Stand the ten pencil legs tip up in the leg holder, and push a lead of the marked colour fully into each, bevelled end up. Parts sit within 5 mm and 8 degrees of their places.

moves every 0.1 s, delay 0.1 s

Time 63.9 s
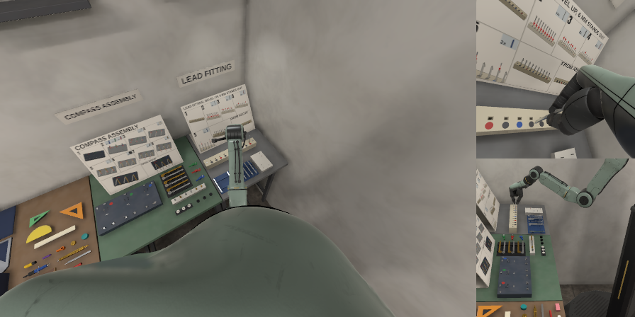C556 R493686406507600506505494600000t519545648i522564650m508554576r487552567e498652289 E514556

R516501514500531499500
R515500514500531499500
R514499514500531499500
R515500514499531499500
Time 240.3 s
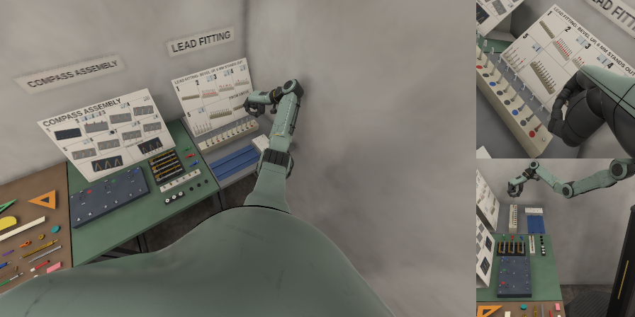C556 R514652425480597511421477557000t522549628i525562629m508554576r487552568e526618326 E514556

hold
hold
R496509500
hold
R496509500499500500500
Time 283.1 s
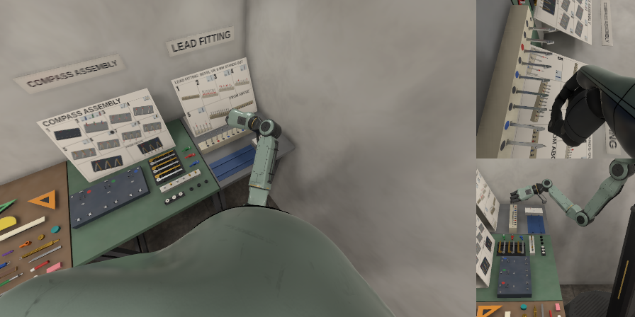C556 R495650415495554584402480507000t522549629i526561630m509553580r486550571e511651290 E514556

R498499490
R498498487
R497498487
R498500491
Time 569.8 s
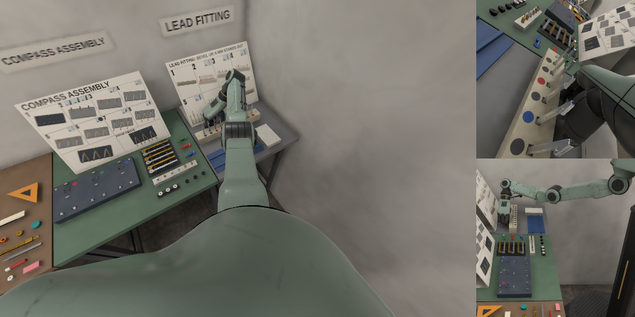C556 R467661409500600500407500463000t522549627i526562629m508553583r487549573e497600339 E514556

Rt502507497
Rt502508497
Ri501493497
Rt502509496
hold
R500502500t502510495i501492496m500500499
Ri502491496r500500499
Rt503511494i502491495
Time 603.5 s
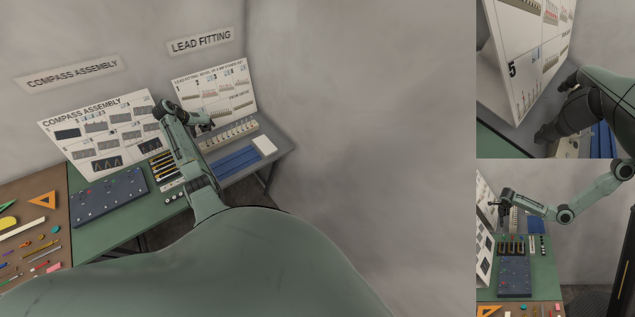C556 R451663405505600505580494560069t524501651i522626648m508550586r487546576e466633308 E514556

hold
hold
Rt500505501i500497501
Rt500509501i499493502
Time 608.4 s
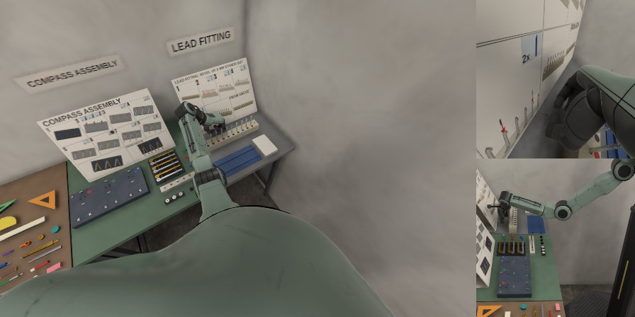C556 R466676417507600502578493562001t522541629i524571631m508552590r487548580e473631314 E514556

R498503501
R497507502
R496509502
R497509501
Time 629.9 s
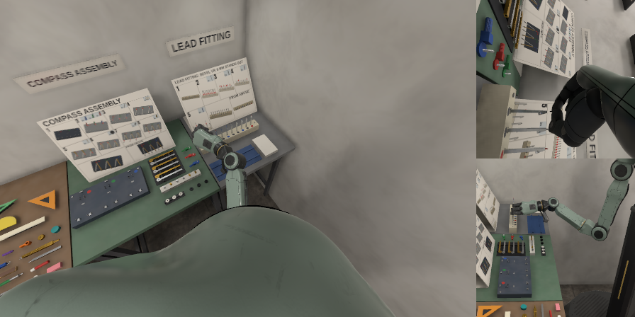C556 R456650391486539591407465501000t521549629i526560630m508553585r487549575e499661260 E514556

R499499501491500495500
R499499502490500494500
R499500503487499493500
R500500503488500494500
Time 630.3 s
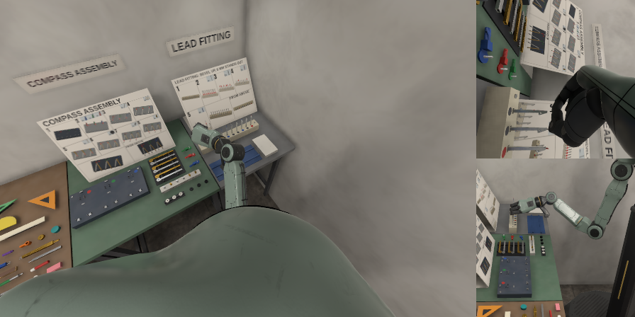C556 R456651392490553584404473506000t521549629i526560630m508553585r487549575e498660267 E514556

R500499501492500496500
R499499500496500498500
hold
R500500500
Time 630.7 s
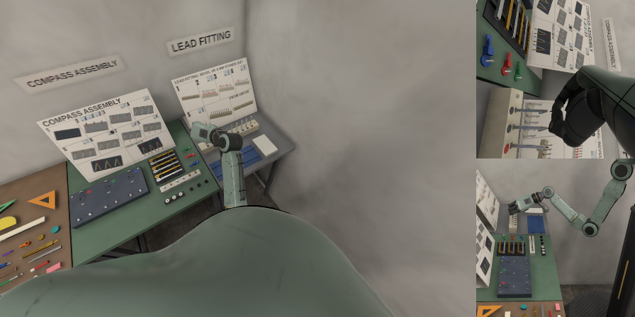C556 R456651392494564577402481509000t521549629i526560630m508553585r487549575e497658274 E514556

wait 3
R500501499
R500502499
R500502500
R500502500
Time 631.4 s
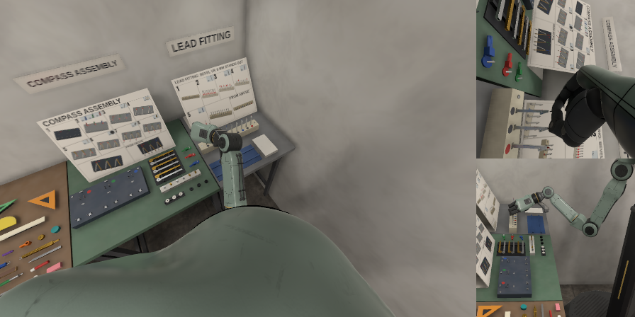C556 R456651392494564577402481509000t521549629i526560630m508553585r487549575e497658273 E514556

hold
R500501500
hold
hold
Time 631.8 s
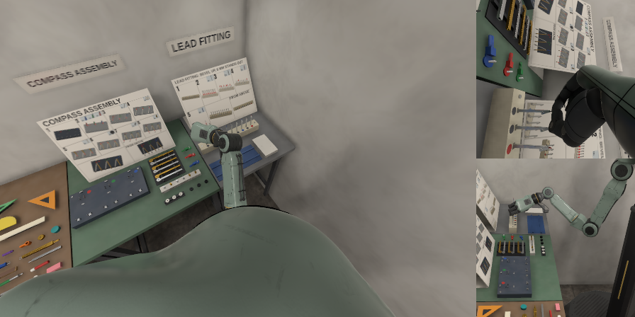C556 R456652392494564577402481509000t521549629i526560630m508553585r487549575e497658273 E514556

R500500501
hold
hold
hold
R499501501
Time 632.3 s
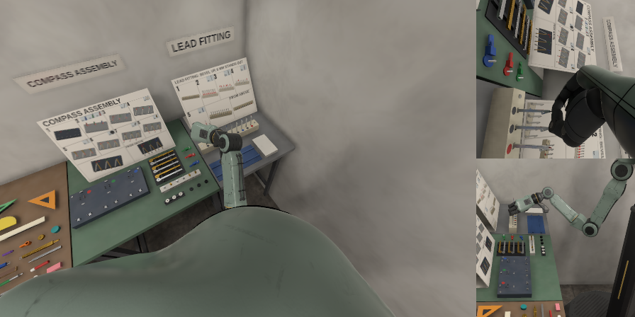C556 R456652392494564577402481509000t521549629i526560630m508553585r487549575e497658274 E514556

R499501500504500502500
R500501499510500505500
R502501498513500507500
R502502498514500508500
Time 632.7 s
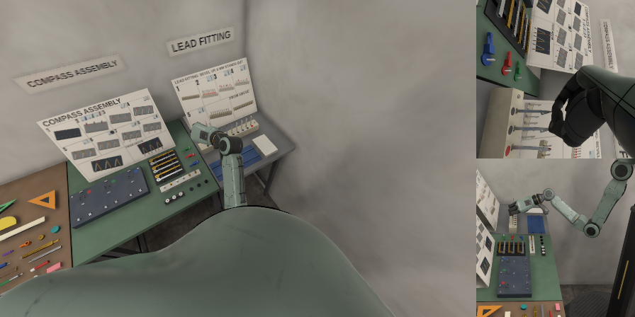C556 R455652392492558581403477507000t521549629i526560630m508553585r487549575e498659270 E514556

R502502499514500508500
R502502499513500507500
R501501498512501506500
R500501498510501505500
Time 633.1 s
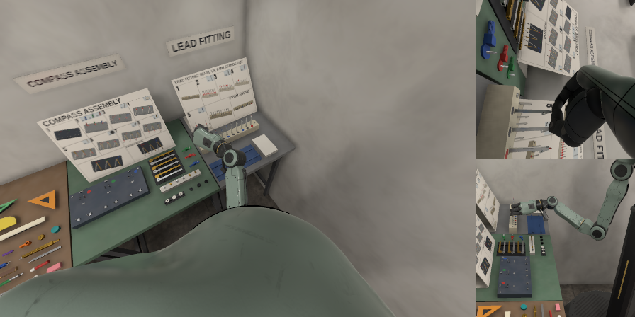C556 R456651392486540591406465501000t521549629i526560630m508553585r487549575e499661260 E514556

R501501499506500504500
hold
R501500500501500500500
hold
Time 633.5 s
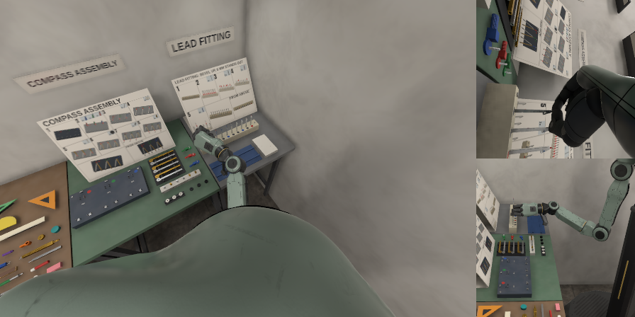C556 R456652392485530594409459498000t521549629i526560630m508553585r487549575e500662257 E514556

hold
hold
R499500500503500502500
R500501499507500504500
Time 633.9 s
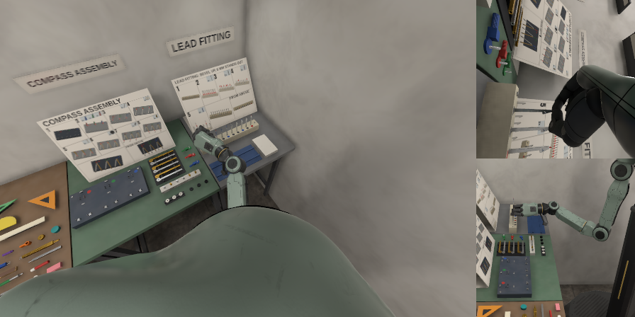C556 R456651392485529594409460498000t521549629i526560630m508553585r487549575e500662257 E514556

R501501498508500504500
R502501498507500504500
R502501498505501503500
hold
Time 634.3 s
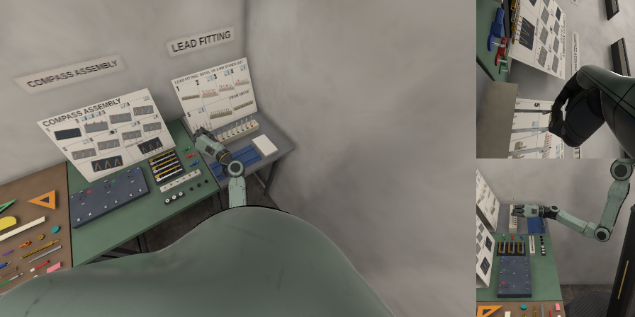C556 R457651391483518597411454493000t521549629i526560630m508553585r487549575e500662254 E514556

R500500499501500501500
hold
R500500499
R499500499
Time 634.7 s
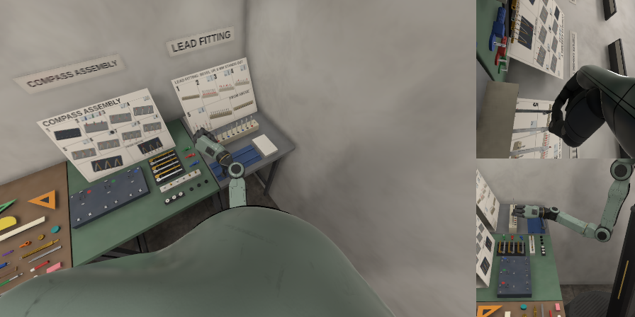C556 R457651391484516597412453493000t521549629i526560630m508553585r487549575e500662253 E514556

hold
hold
R500500499
hold
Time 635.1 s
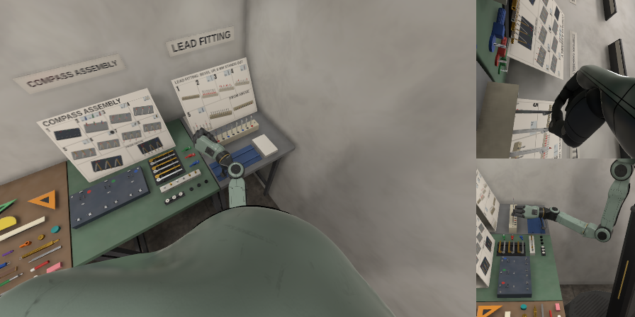C556 R456651390484516597412453493000t521549629i526560630m508553585r487549575e500662253 E514556

hold
hold
R500499500
R501499501
hold
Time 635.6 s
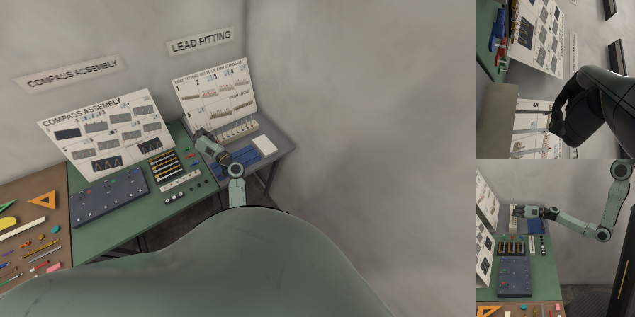C556 R456651391484516597412453493000t521549629i526560630m508553585r487549575e500662253 E514556

hold
R501500500
R501500501
R501500501
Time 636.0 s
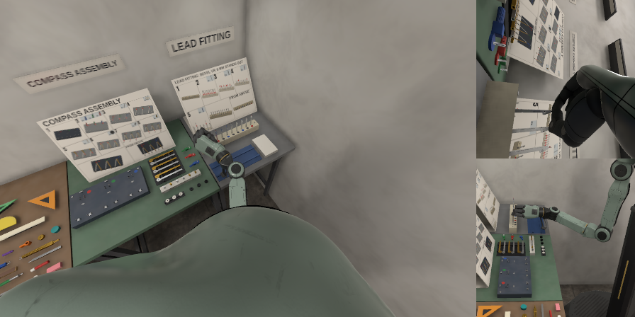C556 R457651391484516597412453493000t521549629i526560630m508553585r487549575e500662253 E514556

hold
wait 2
R500499500
R500498500
R500497500
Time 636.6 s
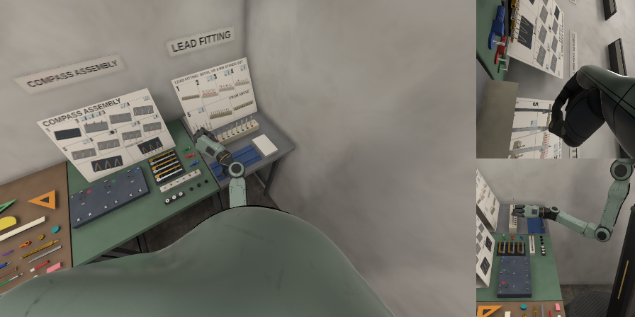C556 R457651391484516597412453493000t521549629i526560630m508553585r487549575e500662254 E514556

R500497499
hold
hold
hold
R499499501495499497500
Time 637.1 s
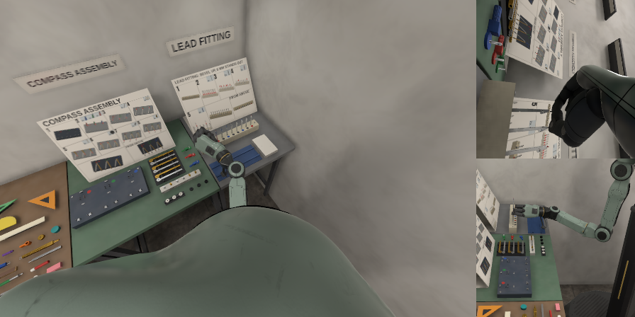C556 R457650391484516597412454493000t521549629i526560630m508553585r487549575e500662254 E514556

R498498501490499494500
R499497502487500493500
R499498501487500493500
R499498502487500492500
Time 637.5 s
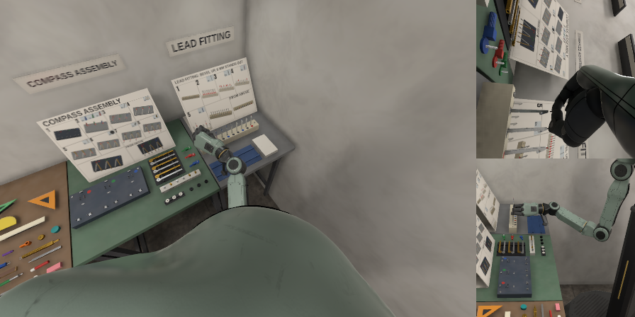C556 R456650391484529594409459498000t521549629i526560630m508553585r487549575e500662256 E514556

R499499502486500492500
R499499502486500493500
R499500501487500493500
R499499501487500493500
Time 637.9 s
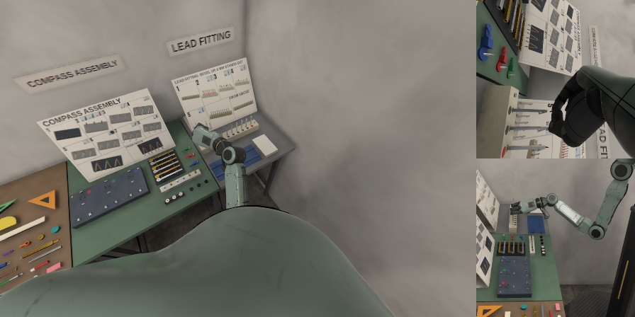C556 R456650392489549586405470505000t521549629i526560630m508553585r487549575e499660264 E514556

R499499502487500493500
R500499501492499496500
R500500500497499499500
R500500500499500500500
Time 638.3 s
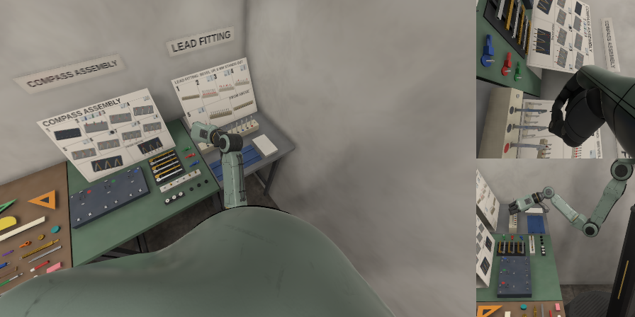C556 R456651392494563577402480508000t521549629i526560630m508553585r487549575e498658273 E514556

hold
hold
R499502499
R499503499
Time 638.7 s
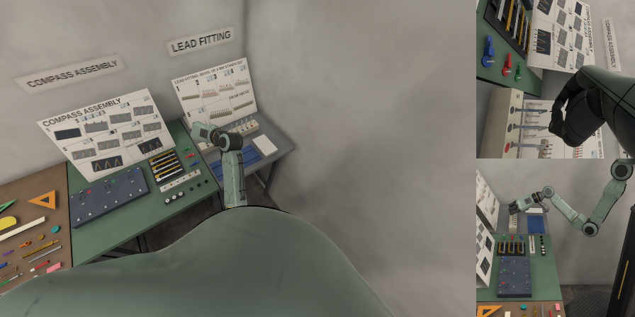C556 R456651392494564577402481509000t521549629i526560630m508553585r487549575e498658274 E514556

R500502499
R500502500
hold
R500501500
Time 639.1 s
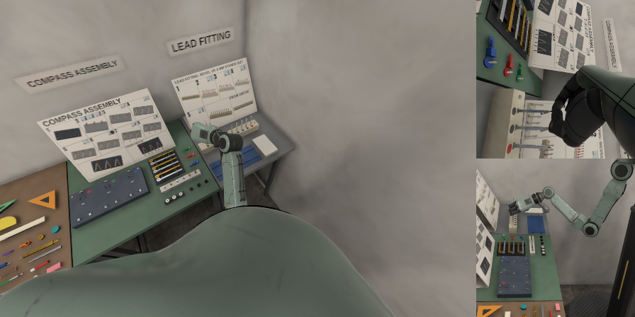C556 R456652392494564577402480508000t521549629i526560630m508553585r487549575e498658273 E514556

hold
hold
R500501500
hold
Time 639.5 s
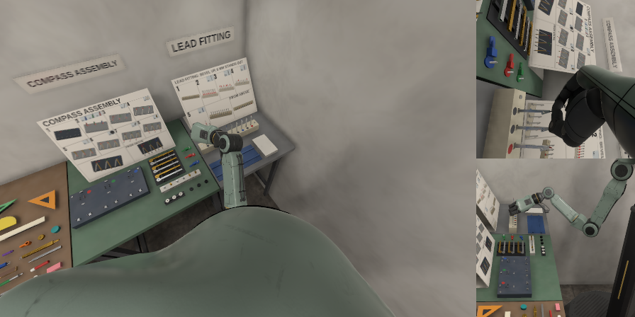C556 R456652392494564577402480508000t521549629i526560630m508553585r487549575e498658273 E514556

hold
hold
R501501500
hold
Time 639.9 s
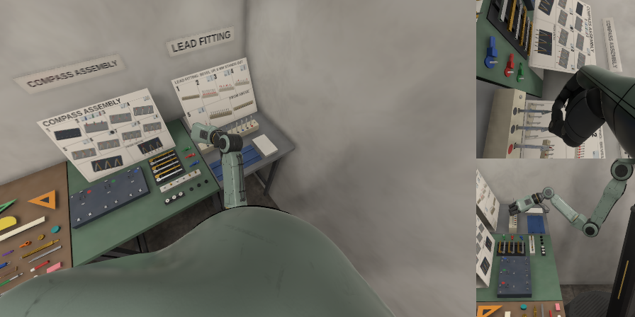C556 R456652391494564577402480508000t521549629i526560630m508553585r487549575e498658273 E514556

R501500501
hold
hold
hold
R500501499504500502500
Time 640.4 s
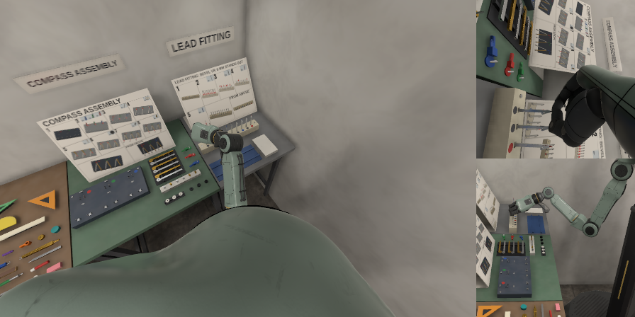C556 R456652392494564577402480508000t521549629i526560630m508553585r487549575e498658273 E514556

R501501499507500504500
R501501499509500505500
R501501499510500505500
R501501498510501505500
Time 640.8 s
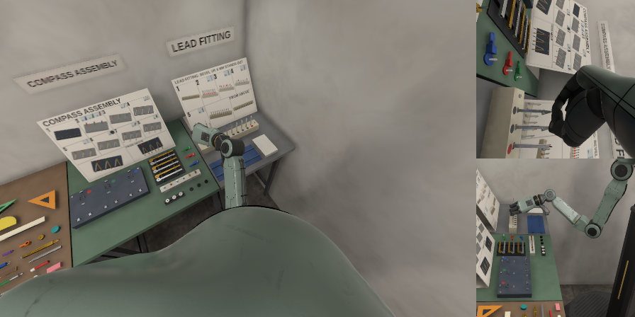C556 R456652392491557582403475506000t520549629i526560630m508553585r487549575e498660268 E514556

R501501498510501506500
R500501499511500506500
R501502499510500505500
R501501499506500503500
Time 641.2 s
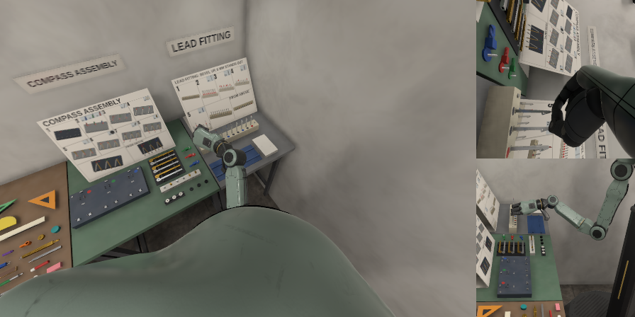C556 R456652391487543590406466502000t521549629i526560630m508553585r487549575e499661261 E514556

hold
R500501501
hold
hold
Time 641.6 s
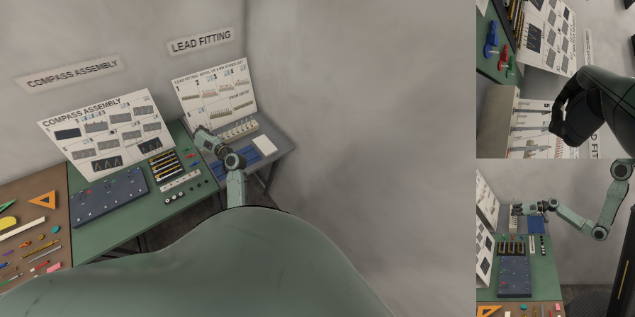C556 R456652391486538592407464501000t520549629i526560630m508553585r487549575e499661258 E514556

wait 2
R499501500
hold
R499501500
R499501499
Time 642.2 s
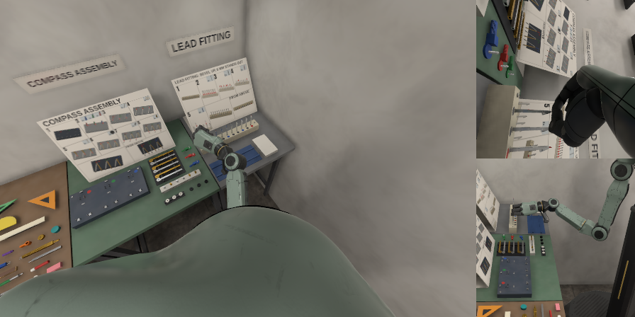C556 R456652391486538592407464501000t520549629i526560630m508553585r487549575e499661258 E514556

hold
R499501500
hold
hold
R500501500504500502500
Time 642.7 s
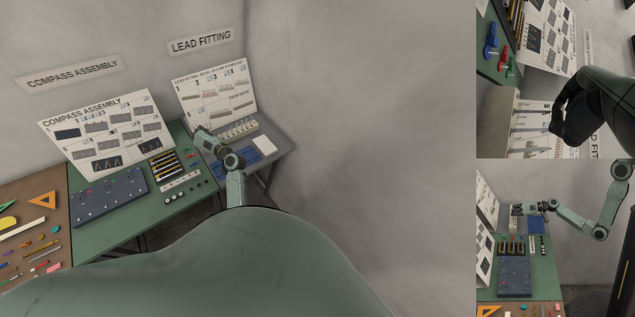C556 R456652391486538592407464501000t520549629i526560630m508553585r487549575e499661258 E514556

R501501499507500504500
R501501498508500505500
R501501499508500504500
R501502500508500504500
